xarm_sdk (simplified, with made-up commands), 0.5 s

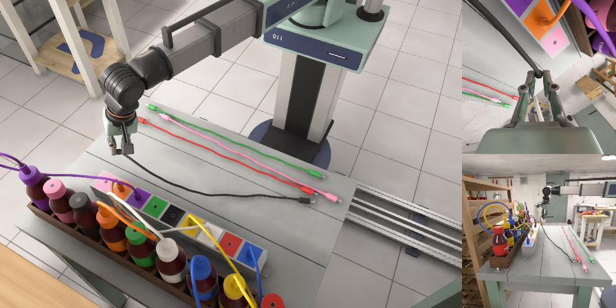R 753 -249 937, 14 -25 -96, 76 -59 27, 15. Base. Camera 1108 287 1666, -52 -29 -80, -48 88 -1
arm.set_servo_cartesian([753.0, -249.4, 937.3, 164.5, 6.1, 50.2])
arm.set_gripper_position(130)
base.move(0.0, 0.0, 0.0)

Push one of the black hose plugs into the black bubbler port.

arm.set_servo_cartesian([776.3, -116.4, 938.0, 173.3, -26.0, 28.9])
arm.set_gripper_position(0)
base.move(0.0, 0.1, 0.0)
